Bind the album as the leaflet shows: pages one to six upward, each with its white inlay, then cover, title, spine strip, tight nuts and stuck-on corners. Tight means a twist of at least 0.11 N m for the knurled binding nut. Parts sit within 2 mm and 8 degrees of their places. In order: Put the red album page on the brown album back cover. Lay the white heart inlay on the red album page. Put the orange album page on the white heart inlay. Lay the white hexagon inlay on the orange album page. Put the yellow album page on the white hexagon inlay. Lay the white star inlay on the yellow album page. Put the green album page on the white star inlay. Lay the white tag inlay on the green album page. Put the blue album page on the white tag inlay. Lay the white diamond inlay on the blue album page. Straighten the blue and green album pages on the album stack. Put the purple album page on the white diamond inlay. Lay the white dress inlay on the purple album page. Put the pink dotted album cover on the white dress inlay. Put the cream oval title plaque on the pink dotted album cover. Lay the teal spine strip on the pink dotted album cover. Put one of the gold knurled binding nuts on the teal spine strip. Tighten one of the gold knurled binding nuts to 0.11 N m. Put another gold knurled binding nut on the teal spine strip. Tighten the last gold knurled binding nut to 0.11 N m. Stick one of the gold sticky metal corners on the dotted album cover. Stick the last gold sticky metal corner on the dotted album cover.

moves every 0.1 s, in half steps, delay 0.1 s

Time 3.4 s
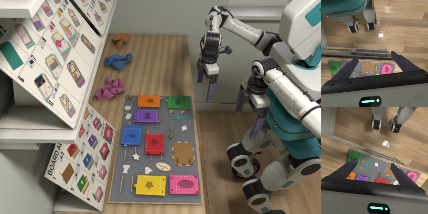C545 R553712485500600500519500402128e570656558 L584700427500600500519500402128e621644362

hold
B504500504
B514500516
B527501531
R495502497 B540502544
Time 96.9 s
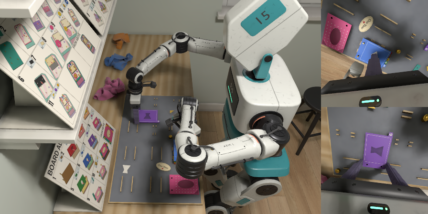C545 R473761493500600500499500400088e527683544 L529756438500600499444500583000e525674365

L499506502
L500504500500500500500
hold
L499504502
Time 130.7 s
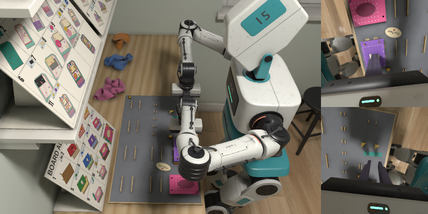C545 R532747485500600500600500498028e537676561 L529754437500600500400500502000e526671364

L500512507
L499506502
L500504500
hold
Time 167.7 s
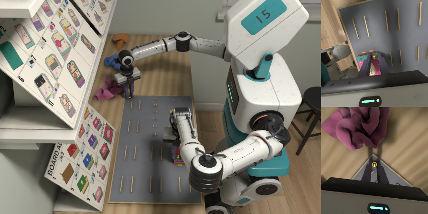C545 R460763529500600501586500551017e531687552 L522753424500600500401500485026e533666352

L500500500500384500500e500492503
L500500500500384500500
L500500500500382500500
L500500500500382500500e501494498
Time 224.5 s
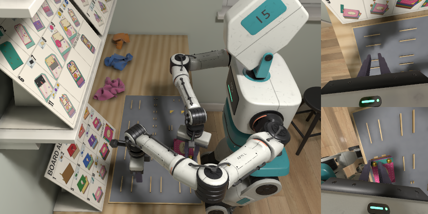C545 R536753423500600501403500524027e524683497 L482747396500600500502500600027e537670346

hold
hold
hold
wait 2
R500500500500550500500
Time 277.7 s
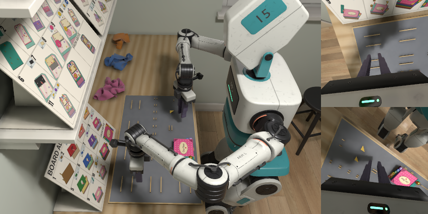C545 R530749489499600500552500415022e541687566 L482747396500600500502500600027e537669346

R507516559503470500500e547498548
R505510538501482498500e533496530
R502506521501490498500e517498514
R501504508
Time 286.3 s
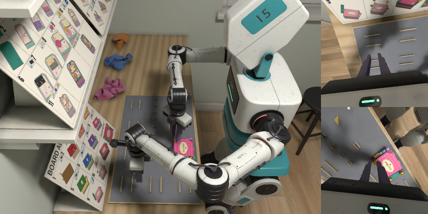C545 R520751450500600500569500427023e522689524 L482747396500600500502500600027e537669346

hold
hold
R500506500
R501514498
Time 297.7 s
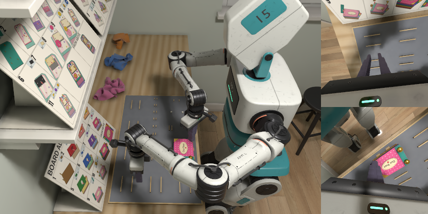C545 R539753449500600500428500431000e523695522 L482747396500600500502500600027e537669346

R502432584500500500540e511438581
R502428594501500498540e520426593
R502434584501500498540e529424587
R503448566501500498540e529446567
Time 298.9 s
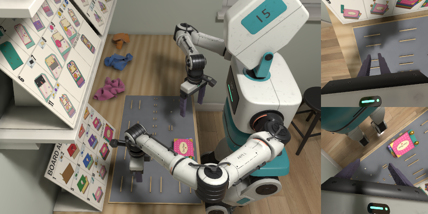C545 R539731476501600500427500431110e530675550 L482747396500600500502500600027e537669346

hold
hold
hold
hold
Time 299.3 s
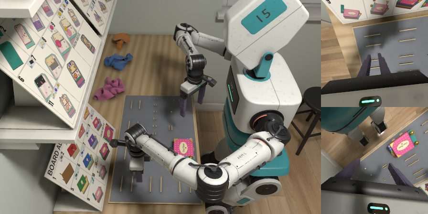C545 R539731476501600500427501431110e530675550 L482747396500600500502500600027e537669346

hold
hold
hold
hold
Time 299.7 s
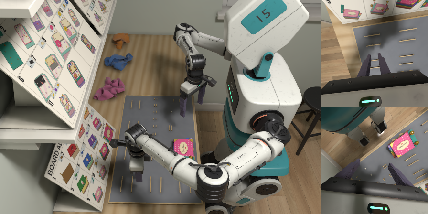C545 R539731476501600500427501431110e530675550 L482747396500600500502500600027e537669346

done
